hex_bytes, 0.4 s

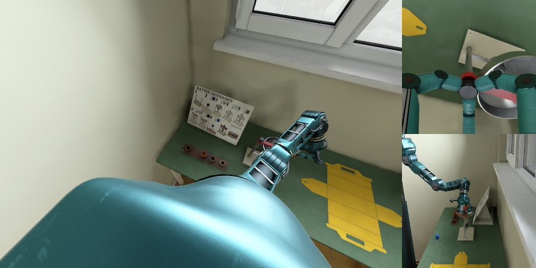R 490 642 281, 1 100 0, -80 0 60, 21, tips 0 -20 135, 16 9 135, -16 9 135. Base. Camera 875, 0 85 53, 100 0 0

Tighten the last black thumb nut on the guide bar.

8018007FC7FF80DCA8F57800800800800800800800800800800800800
